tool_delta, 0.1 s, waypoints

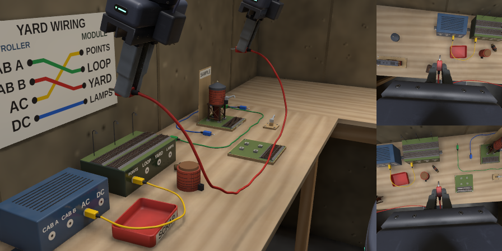R 126 127 915, -30 94 16, 47 0 88, 12. L -79 126 527, -30 94 16, 47 0 88, 12. Base. Camera 454, 0 33 94, 100 0 0

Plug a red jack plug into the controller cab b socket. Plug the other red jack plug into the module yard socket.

R500498498500500500488 L498496499500500500488
